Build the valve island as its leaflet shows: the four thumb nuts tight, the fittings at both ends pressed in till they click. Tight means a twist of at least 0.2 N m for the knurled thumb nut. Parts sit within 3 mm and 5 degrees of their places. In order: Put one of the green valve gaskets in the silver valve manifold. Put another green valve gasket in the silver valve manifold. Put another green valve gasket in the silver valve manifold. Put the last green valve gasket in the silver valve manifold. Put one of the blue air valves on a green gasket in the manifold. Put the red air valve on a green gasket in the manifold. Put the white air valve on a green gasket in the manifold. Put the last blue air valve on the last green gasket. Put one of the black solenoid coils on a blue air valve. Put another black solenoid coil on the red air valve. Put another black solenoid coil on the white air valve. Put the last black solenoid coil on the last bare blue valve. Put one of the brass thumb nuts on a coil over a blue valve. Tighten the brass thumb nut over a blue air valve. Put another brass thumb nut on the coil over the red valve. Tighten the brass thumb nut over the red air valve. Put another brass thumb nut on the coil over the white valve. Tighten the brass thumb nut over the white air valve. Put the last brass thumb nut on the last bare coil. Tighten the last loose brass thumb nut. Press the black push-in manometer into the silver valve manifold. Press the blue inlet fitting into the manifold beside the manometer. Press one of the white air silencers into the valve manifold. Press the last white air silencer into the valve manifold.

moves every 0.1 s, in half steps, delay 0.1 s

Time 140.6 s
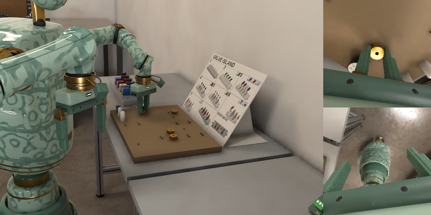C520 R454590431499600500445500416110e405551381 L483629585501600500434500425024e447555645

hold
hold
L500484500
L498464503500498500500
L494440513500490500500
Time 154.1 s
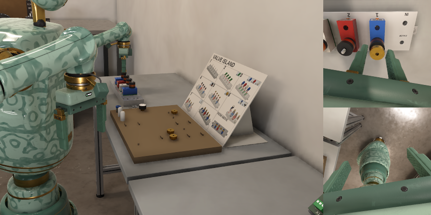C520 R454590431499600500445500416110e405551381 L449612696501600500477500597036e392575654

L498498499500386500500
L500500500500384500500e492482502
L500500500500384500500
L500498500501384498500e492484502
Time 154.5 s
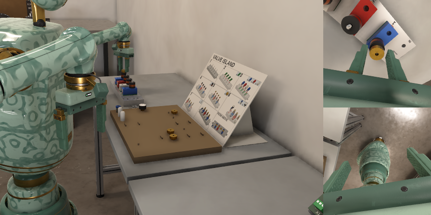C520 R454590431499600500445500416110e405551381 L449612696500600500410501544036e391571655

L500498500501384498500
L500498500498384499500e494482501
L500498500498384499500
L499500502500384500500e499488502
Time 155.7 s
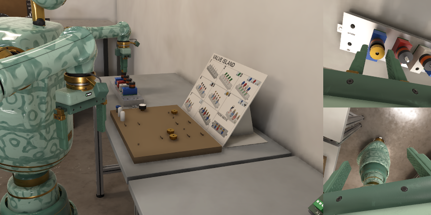C520 R454590431499600500445500416110e405551381 L449611696501600500561500420036e389560656

L501498498500384500500
L498498499500384500500e502486501
L498500499499384497500
L500500500499384497500
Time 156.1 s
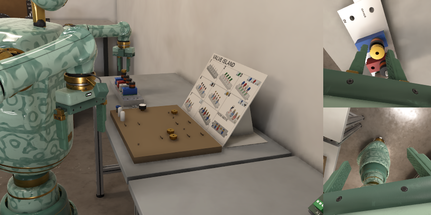C520 R454590431499600500445500416110e405551381 L449611696501600500600499497036e388557656

L500498500500384500500e500488500
L500498500500390500500
L499500502500418500500
L500500500500450500464
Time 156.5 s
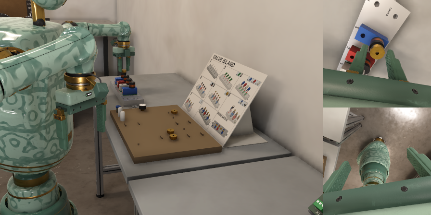C520 R454590431499600500445500416110e405551381 L449611696501600500573499568036e389553656

L500498500500476500500
hold
hold
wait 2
L498498499500550500500
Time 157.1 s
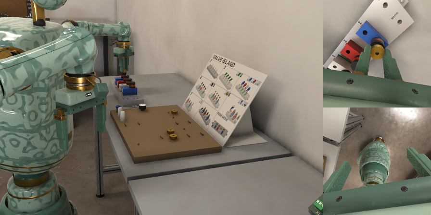C520 R454590431499600500445500416110e405551381 L449611696500600500566500576024e389553656

L498498499500600500500e496520499
L498498499500616500500
L500498500500616500500
L499500502500616500500e498516499
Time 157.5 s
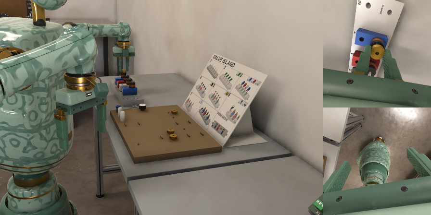C520 R454590431499600500445500416110e405551381 L449611696501600500599499515024e388556656

L499500502500616500500
L499498502500616500500e498518499
L500498500500616500500
L500498500500618500500e498518499
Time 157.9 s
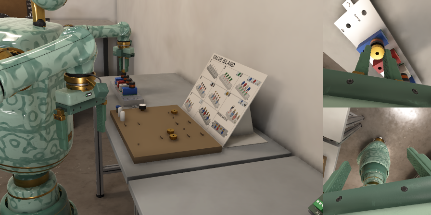C520 R454590431499600500445500416110e405551381 L449611696501600500574499433024e388560656

L500500500500616500500
L500500500500616500500e503516499
L500500500500618500500
L500500500500616500500e502518501
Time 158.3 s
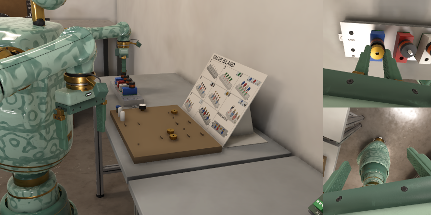C520 R454590431499600500445500416110e405551381 L449612696501600500494500400024e389563656

L500500500500616500500
L500500500500618500500e502518497
L500500500500616500500
L498498499500616500500e502520497
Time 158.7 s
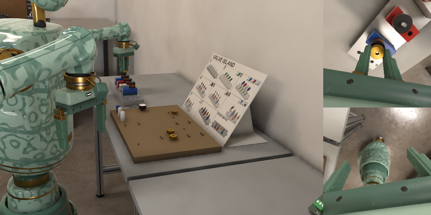C520 R454590431499600500445500416110e405552381 L449612696501600500418500442024e390567655

L498500499500618500500
L498500499500616500500e502518497
L498500499500616500500
L498500499500616500500e503524495
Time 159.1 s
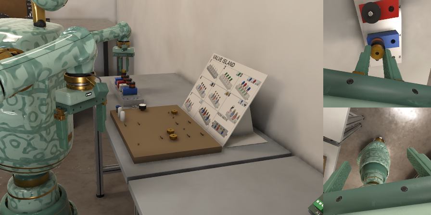C520 R454590431499600500445500416110e405551381 L449612696501600499404501527024e391571655

L498500499500616500500
L498500499500616500500e505520496
L498500499500612500500
L498500499500584500500e505518496
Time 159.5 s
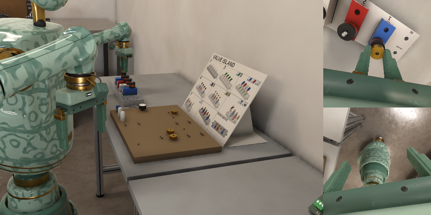C520 R454590431499600500445500416110e405551381 L449612696501600499460501592024e392575655

L498500499500550500512
L498500499500522500500
hold
hold
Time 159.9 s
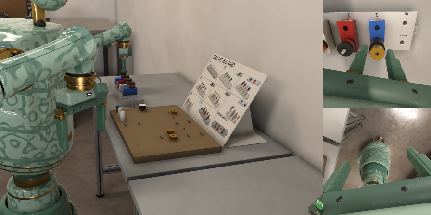C520 R454590431499600500445500416110e405551381 L449612696500600499493501600036e393576654

L500498500500492500500
L497498501500452500500
L497498501501406498500e492488502
L500498500501386498500
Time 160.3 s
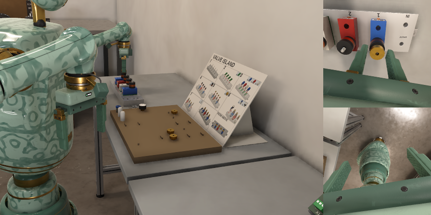C520 R454590431499600500445500416110e405551381 L449612696500600499468501595036e392575654

L500500500500384500500e493482503
L500500500500384500500
L501498498500384500500e496484502
L501498498500384500500
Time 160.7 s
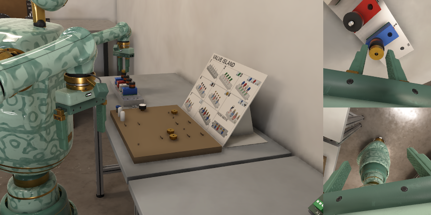C520 R454590431499600500445500416110e405551381 L449612696501600500406501534036e390571655

L500498500500382500500
L500500500500382500500e493482500
L500500500501384498500
L499498502500384500500e496488499
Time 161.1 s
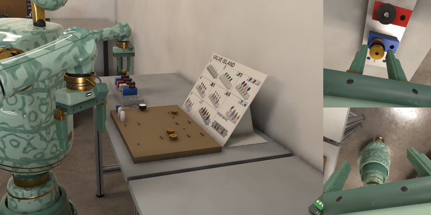C520 R454590431499600500445500416110e405551381 L449612696501600500409500458036e390567655

L497498501498384499500
L500500500498384499500
L498500499500384500500e497486501
L498500499500384500500
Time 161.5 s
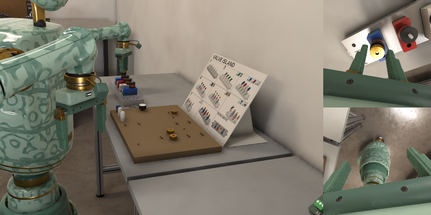C520 R454590431499600500445500416110e405551381 L449612696501600500487500401036e389563656

L500498500500384500500e502486501
L500498500500384500500
L500500500500384500500e502486501
L500500500498384499500
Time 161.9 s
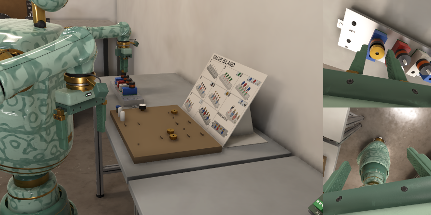C520 R454590431499600500445500416110e405552381 L449611696500600500569500427036e389559656

L498500499499384497500
L498498499500382500500e500484500
L500498500500384500500
L500500500500384500500e498490499
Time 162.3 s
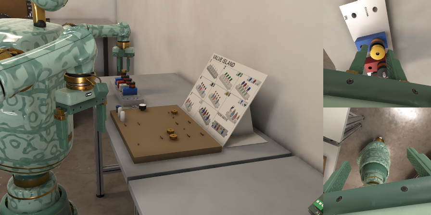C520 R454590431499600500445500416110e405552381 L449611696501600500600499509036e389555656

L500500500500390500500
L500498500500418500500
L500498500500450500464
L500498500501478498500
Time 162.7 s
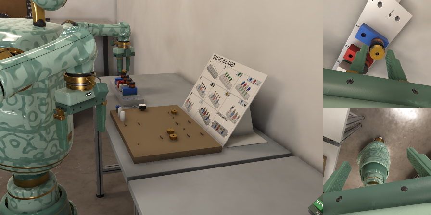C520 R454590431499600500445500416110e405551381 L449611696500600500570500571036e389553656

hold
L498500499500500500500
L498500499500500500500
hold
hold
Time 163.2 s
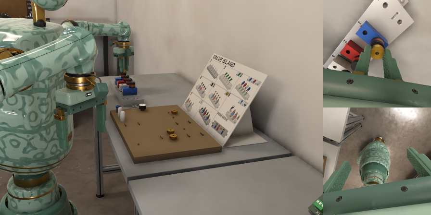C520 R454590431499600500445500416110e405551381 L449611696501600500566499576024e389552656

L498500499500550500500e497512501
L498500499500598500500
L500500500500616500500
L500500500500618500500e500520500
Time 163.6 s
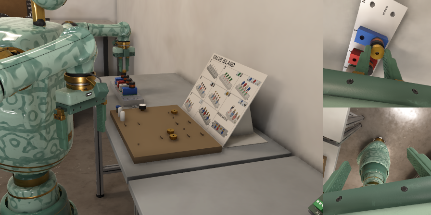C520 R454590431499600500445500416110e405551381 L449611696501600500596499526024e389555656

L500500500500616500500
L500500500500616500500
L498500499500618500500e500518500
L500500500500616500500
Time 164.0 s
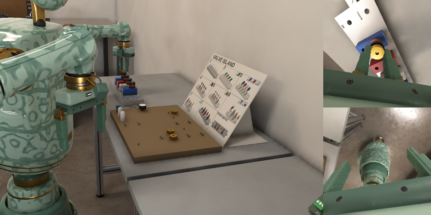C520 R454590431499600500445500416110e405551381 L449611696501600500581499441024e388559656

L500500500502616501500e498520499
L500500500502616501500
L500500500500616500500e503518499
L500500500500616500500
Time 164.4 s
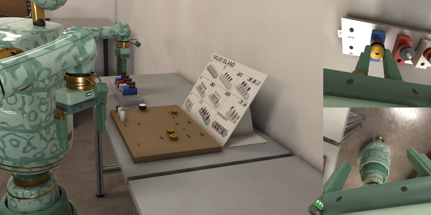C520 R454590431499600500445500416110e405551381 L449612696501600500506500400024e389562656

L500500500500618500500
Re500496500 L498500499500618500500e503518499
L498500499500616500500
L500500500500616500500e502518497
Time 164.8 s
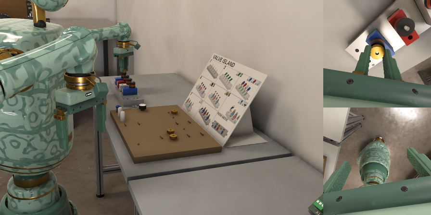C520 R454590431499600500445500416110e405552381 L449612696501600500433500425024e389565656

L498500499500616500500
L498500499500616500500e504520498
L498500499500616500500
L498500499500616500500e502518497
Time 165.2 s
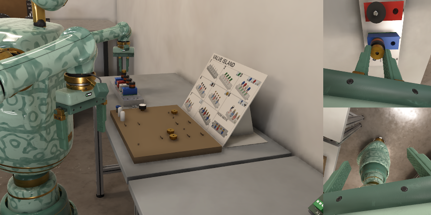C520 R454590431499600500445500416110e405551381 L449612696501600499401501516024e390570655

L498500499500616500500
L498500499500616500500e505522496
L498500499500616500500
L498500499500610500500e508524496
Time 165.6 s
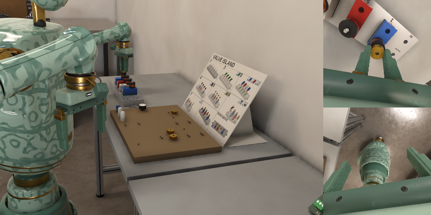C520 R454590431499600500445500416110e405551381 L449612696501600499450501587024e392574655

L498500499500582500500
L498500499500550500512
L498500499500524500500
hold
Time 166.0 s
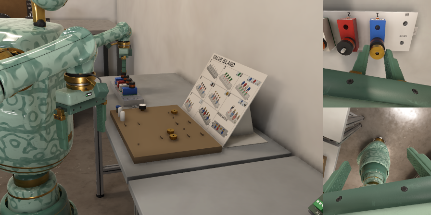C520 R454590431499600500445500416110e405551381 L449612696500600499492501600036e393576654

hold
L499500502500492500500
L499500502500454500500
L500498500500412500500e496488502
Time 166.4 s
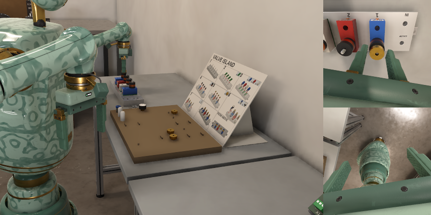C520 R454590431499600500445500416110e405551381 L449612696500600499477501597036e392575654

L498498499500394500500
L500498500501392498500
L500498500501392498500e493484503
L500498500500392500500
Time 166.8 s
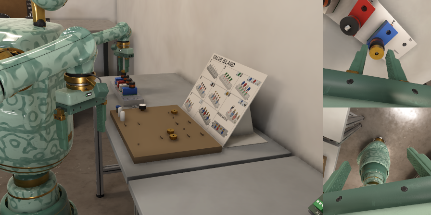C520 R454590431499600500445500416110e405551381 L449612696501600500419501559036e391572655

L500500500500392500500e496484502
L500500500500392500500
L498500499500390500500e494484501
L498498499500392500500
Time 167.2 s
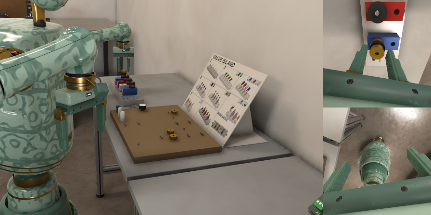C520 R454590431499600500445500416110e405551381 L449612696501600500405501469036e390568655

L500498500498392499500e497488501
L500500500498392499500
L500500500500392500500
L500498500500392500500e497486501
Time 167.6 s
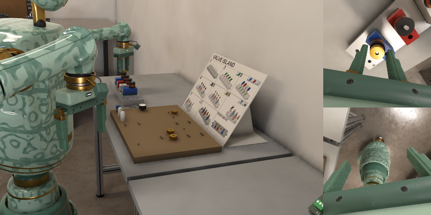C520 R454590431499600500445500416110e405551381 L449612696501600500449500414036e389565655

L500498500500392500500
L498500499500390500500
L498500499500392500500e496486499
L500498500500392500500
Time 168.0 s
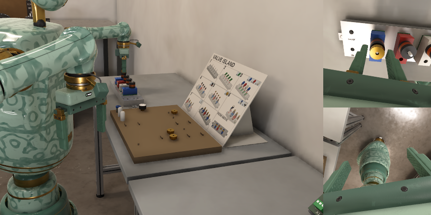C520 R454590431499600500445500416110e405551381 L449612696501600500539500408036e388561656

L500498500500392500500e498490499
L500500500498392499500
L500500500499392497500
L500500500500396500500e497488498
